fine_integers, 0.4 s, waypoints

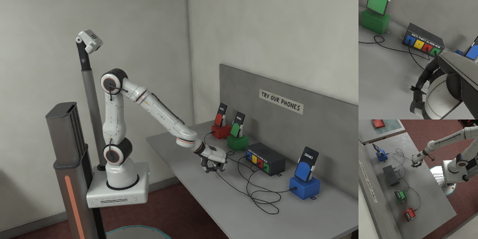R 539 -26 849, 4 15 -99, 99 16 6, 0, tips 25 53 154, 27 77 156, 9 64 89, -15 61 79, -31 59 72. Base. Camera 348 -1333 1697, 2 92 -38, 100 -5 -7
53867,-2563,84931,-19875,-23353,-2100,0,2456,5285,15370,2688,7740,15628,909,6370,8881,-1455,6063,7946,-3115,5915,7212,0,0,0

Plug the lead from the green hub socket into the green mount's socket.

55668,8348,85605,-24381,-18511,-3490,0,2668,7253,14345,3002,5860,14477,907,6372,8872,-1449,6034,7948,-3034,5876,7252,3,5,0
